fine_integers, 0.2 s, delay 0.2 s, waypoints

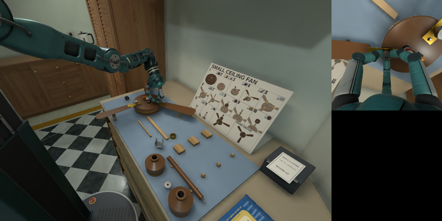R 424 403 91, 0 0 -100, -55 84 0, 18, tips 0 -18 152, 15 9 151, -14 8 152. Base. Camera 441 -378 566, 3 81 -58, 100 -6 -2
42415,40262,9123,-8997,30053,19,1755,0,-1778,15215,1488,859,15122,-1408,813,15156,0,0,0

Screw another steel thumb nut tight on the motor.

42500,40196,9150,-8483,30240,38,299,0,-173,14423,-111,-140,14075,386,-284,14114,0,-2,0
